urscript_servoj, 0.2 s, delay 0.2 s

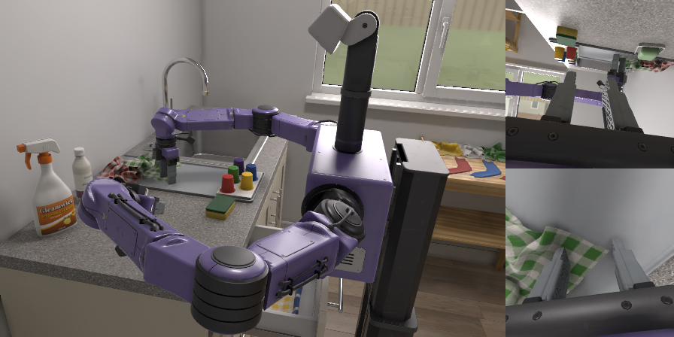R joints 90 39 89 61 56 107 119, 636 -308 928, 1 -1 -100, -75 66 -1, 53. L joints 119 67 62 107 -5 -67 -55, 477 145 1081, -1 -87 -50, 100 -1 1, 35. Torso joints 731. Base. Camera 93 903 1555, 18 -90 -41, -98 -21 4
servoj([1.5639, 0.6767, 1.5489, 1.0593, 0.9752, 1.8714, 2.0842]) # right
rq_move(110) # right
servoj([2.0849, 1.1698, 1.0823, 1.8712, -0.0891, -1.1660, -0.9668]) # left
rq_move(161) # left
set_torso([0.731])
set_base([0.000, 0.000, 0.0000])

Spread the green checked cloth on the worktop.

servoj([1.5579, 0.6710, 1.5482, 1.0475, 0.9791, 1.8691, 2.0790]) # right
rq_move(136) # right
servoj([2.0836, 1.1659, 1.0829, 1.8672, -0.0876, -1.1660, -0.9674]) # left
